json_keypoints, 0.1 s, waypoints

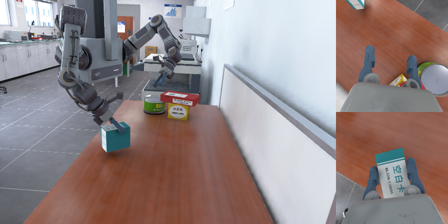R 352 -334 119, 35 52 -78, 83 -56 0, 62. L 344 46 211, -26 -59 -77, -67 68 -30, 72. Base. Camera 829 -1049 470, -34 88 -32, 93 37 5
{"right": {"points": [310.3, -397.0, 212.1, 318.0, -311.4, 119.0, 385.9, -356.9, 118.6]}, "left": {"points": [375.2, 116.7, 302.7, 313.7, 77.3, 197.0, 375.2, 14.7, 224.4]}, "base": [0.0, 0.0, 0.000]}

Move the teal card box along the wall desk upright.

{"right": {"points": [308.9, -395.7, 212.7, 322.0, -313.2, 119.7, 380.2, -352.1, 119.7]}, "left": {"points": [374.9, 117.6, 302.7, 313.5, 78.2, 196.9, 375.1, 15.7, 224.5]}, "base": [24.5, -35.9, -0.046]}
